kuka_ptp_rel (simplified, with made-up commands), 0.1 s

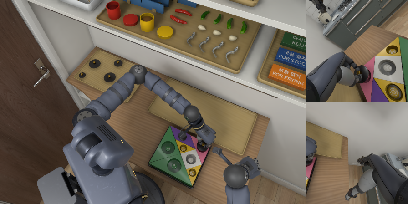R joints 84 65 -61 124 -110 90 -126, 492 -260 1077, 0 0 -100, 100 0 0, 96, tips 15 -12 123, 21 106 124, 4 106 125, -13 107 122, -28 104 102. L joints 88 23 -98 97 83 -44 7, 503 -61 910, 0 0 -100, -34 94 0, 2, tips 15 -35 124, 16 -59 126, 6 -45 63, -10 -43 56, -22 -41 51. Torso joints 667. Base. Camera 91 -295 2043, 26 44 -86, 84 -55 -3

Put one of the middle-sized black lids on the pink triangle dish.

L: PTP_REL {A1 -1.00, A2 -0.21, A3 -0.31, A4 -0.65, A5 -0.72, A6 0.62, A7 -0.30}
L: GRIP(0.0)
